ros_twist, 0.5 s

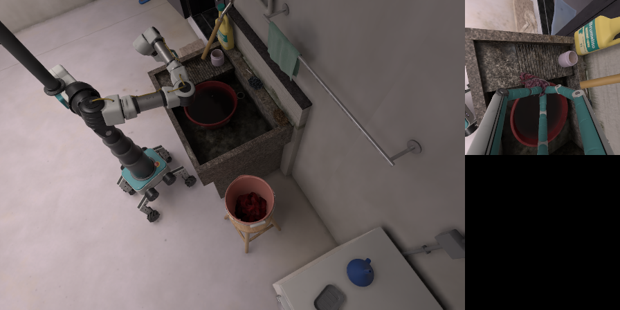R 563 24 1004, 50 5 -87, 51 -82 25, 3, tips 0 -8 198, 6 5 200, -6 5 198. Base. Camera 26 -1129 2230, 25 35 -90, 70 -71 -9

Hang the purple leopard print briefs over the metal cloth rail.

twist: {linear: {x: -0.016, y: -0.123, z: 0.124}, angular: {x: 0.03, y: -0.35, z: -0.02}}
gripper: {position: 0.070}
thumb: {thumb_x: 0.000, thumb_y: 0.000, thumb_z: 0.000}
index: {index_x: 0.000, index_y: 0.000, index_z: 0.000}
middle: {middle_x: 0.000, middle_y: 0.000, middle_z: 0.000}
cmd_vel: {linear: {x: 0.000, y: 0.000}, angular: {z: 0.000}}
